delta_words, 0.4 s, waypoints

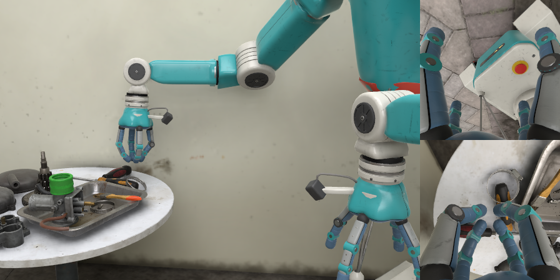R -192 317 1065, -6 99 -14, -91 -11 -40, 17, tips 0 -15 123, 15 0 123, 0 15 123, -15 0 123. L 236 329 575, 0 100 0, -63 1 78, 126, tips 0 73 123, 73 0 123, 0 -73 123, -73 0 123. Camera 396, 0 25 97, 100 0 0

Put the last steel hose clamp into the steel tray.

R left 6 down 47 near 6 tipaway 1 ccw 4 tipleft 1 open 1t500501499i500500500m500500500r500500500 L right 0
